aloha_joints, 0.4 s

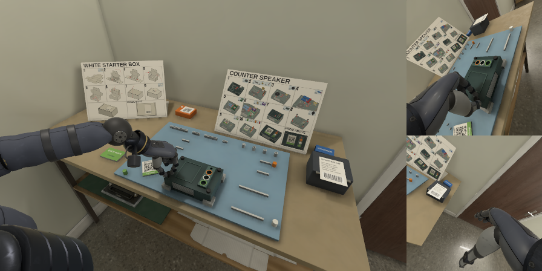R joints -10 130 22 114 105 -51 43, 500 -304 312, 0 0 -100, 100 0 0, 96, tips 15 -12 123, 21 106 124, 4 106 125, -13 107 122, -28 104 102. L joints 110 98 -120 121 89 -45 -10, 422 378 81, 3 -2 -100, -86 52 -3, 1, tips 15 -35 124, 16 -58 125, 7 -44 67, -10 -41 60, -22 -40 54. Torso joints 632. Base. Head 33 37. Camera 123 47 558, 67 43 -60, 54 -84 0
[1.922, 1.711, -2.091, 2.107, 1.552, -0.778, -0.179, 0.01, 0.015, -0.035, 0.124, 0.016, -0.058, 0.125, 0.007, -0.044, 0.067, -0.010, -0.041, 0.060, -0.022, -0.040, 0.054, -0.182, 2.270, 0.381, 1.994, 1.825, -0.894, 0.752, 1.00, 0.015, -0.012, 0.123, 0.021, 0.106, 0.124, 0.004, 0.106, 0.125, -0.013, 0.107, 0.122, -0.028, 0.104, 0.102, 0.632, 0.000, 0.000, 0.000, 0.575, 0.645]

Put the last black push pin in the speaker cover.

[1.922, 1.711, -2.092, 2.107, 1.552, -0.777, -0.179, 0.05, 0.015, -0.032, 0.124, 0.016, -0.060, 0.125, 0.007, -0.044, 0.066, -0.010, -0.042, 0.059, -0.021, -0.040, 0.054, -0.182, 2.271, 0.381, 1.994, 1.825, -0.894, 0.753, 1.00, 0.015, -0.012, 0.123, 0.021, 0.106, 0.124, 0.004, 0.106, 0.125, -0.013, 0.107, 0.122, -0.028, 0.104, 0.102, 0.632, 0.000, 0.000, 0.000, 0.573, 0.645]
